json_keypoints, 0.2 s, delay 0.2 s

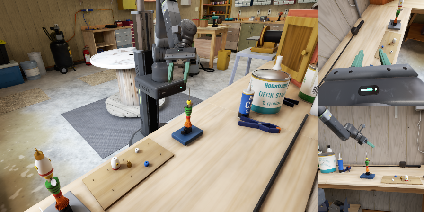R 561 -285 279, 53 -60 -60, -79 -61 -7, 45. Camera 1022 -670 495, -74 48 -48, 56 82 -4
{"arm": {"points": [497.5, -212.8, 350.2, 586.6, -265.4, 281.0, 535.2, -305.5, 276.2]}}

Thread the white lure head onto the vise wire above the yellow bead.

{"arm": {"points": [524.8, -302.5, 324.7, 607.4, -363.9, 254.9, 552.1, -398.5, 250.5]}}
